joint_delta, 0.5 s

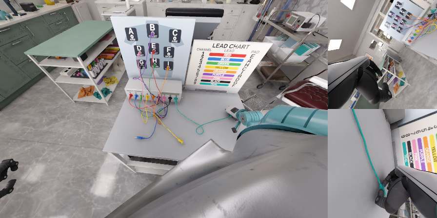R joints -29 19 45 103 24 -41 -29, 211 -641 -1, -10 -52 -85, 98 -20 0, 2, tips 17 34 106, 18 59 107, 6 44 71. L joints -9 21 29 128 63 -61 -45, 429 338 182, 55 -6 -83, -71 50 -50, 13, tips 18 -27 107, 17 -67 108, 7 -43 74. Torso joints 349. Base. Head -33 52. Camera 117 -40 598, 51 -34 -79, -55 -84 0

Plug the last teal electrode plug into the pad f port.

R500500504530492467512498t503519489i504482489m500500494 L500500500500501500500499t500500500i500500500m500500500 E500500
